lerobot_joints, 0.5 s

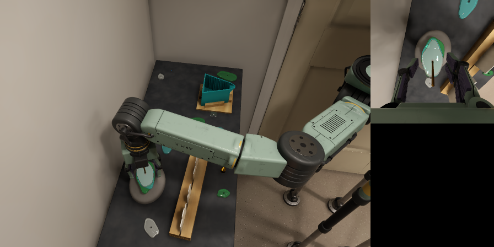R joints -56 102 90 66 79 95 58, 809 245 92, 0 0 -100, -93 -37 0, 63. Torso joints 609. Camera 634 617 840, 9 -60 -80, -99 -15 0
{"j1.pos": -56.3, "j2.pos": 102.0, "j3.pos": 90.1, "j4.pos": 66.0, "j5.pos": 79.1, "j6.pos": 94.9, "j7.pos": 57.9, "grip.pos": 52, "t1.pos": 608.5}

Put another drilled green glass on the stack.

{"j1.pos": -56.5, "j2.pos": 103.1, "j3.pos": 89.2, "j4.pos": 66.2, "j5.pos": 78.0, "j6.pos": 95.9, "j7.pos": 57.0, "grip.pos": 48, "t1.pos": 608.5}
